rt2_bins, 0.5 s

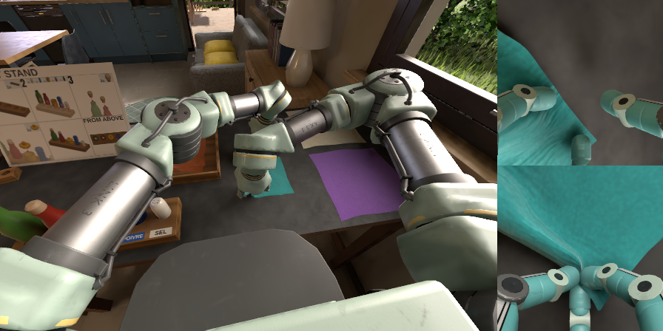R 413 -79 19, 31 -4 -95, -95 -11 -30, 2, tips 0 -9 145, 7 4 144, -9 5 144. L 634 -142 20, 41 7 -91, 90 15 42, 44, tips 0 28 146, 28 -15 146, -27 -14 146. Base. Head -10 48. Camera 103 -15 478, 65 -12 -75, -17 -98 0

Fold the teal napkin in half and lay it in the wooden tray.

0 126 129 128 140 129 123 255 128 127 129 129 129 129 127 129 129 127 130 128 128 128 128 174 128 131 129 129 127 129 127 127 129 128 128 128 128 128
